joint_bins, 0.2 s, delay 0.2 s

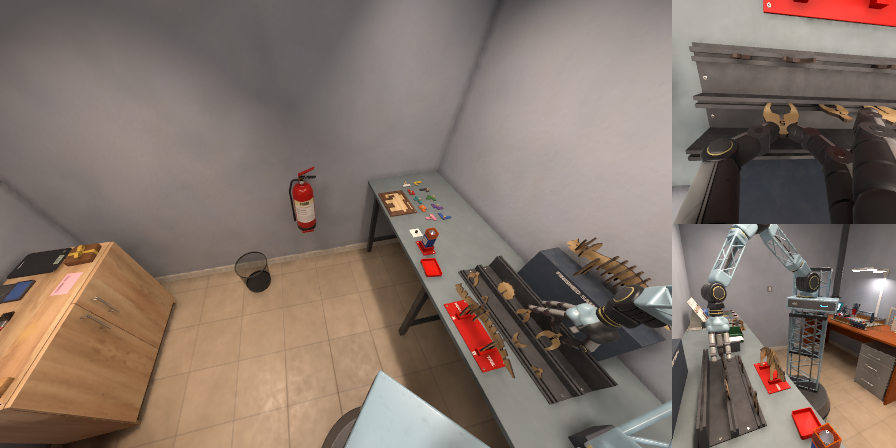R joints 35 48 14 100 -12 31 -62, 695 -269 128, 6 6 -100, 69 72 8, 7, tips 0 -18 175, 30 104 173, 0 13 177, -30 107 170. Torso joints 680. Base. Camera 8 248 979, 59 39 -71, 55 -83 0

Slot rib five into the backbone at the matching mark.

133 118 139 137 121 131 106 0 128 128 128 128 128 128 128 128 128 128 127 128 128 128 128 128
